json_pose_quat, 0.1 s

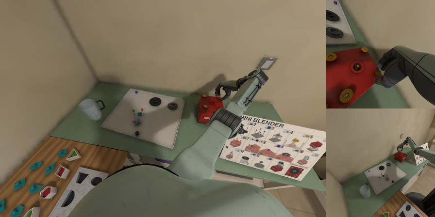R 418 -700 158, 0 0 -100, 99 -16 0, 31, tips 19 31 149, 31 81 150, 8 81 150, -13 48 80. Base. Head -29 49. Camera 98 -37 713, 57 -31 -76, -48 -88 0
{"arm": {"position": [0.418, -0.700, 0.158], "rotation": [0.002, 0.762, 0.648, -0.001], "gripper": 0.031, "thumb": [0.019, 0.031, 0.149], "index": [0.031, 0.081, 0.150], "middle": [0.008, 0.081, 0.150], "ring": [-0.013, 0.048, 0.080]}, "base": [0.000, 0.000, 0.000], "head": [-0.499, 0.861]}

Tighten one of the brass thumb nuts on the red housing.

{"arm": {"position": [0.418, -0.700, 0.144], "thumb": [0.020, 0.031, 0.149], "middle": [0.009, 0.081, 0.150]}}
